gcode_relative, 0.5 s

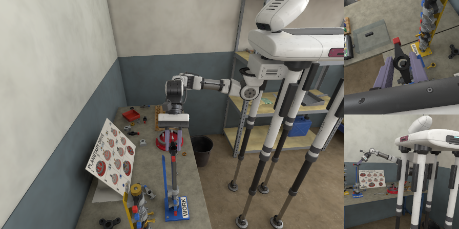R 636 499 394, -1 71 -71, 100 1 0, 30. Base. Camera 590 980 845, 8 -84 -54, -100 -7 -3

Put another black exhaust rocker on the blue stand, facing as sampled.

G91 G1 X0.6 Y-0.3 Z-62.8 A0.0 B0.0 C0.0 S19.2
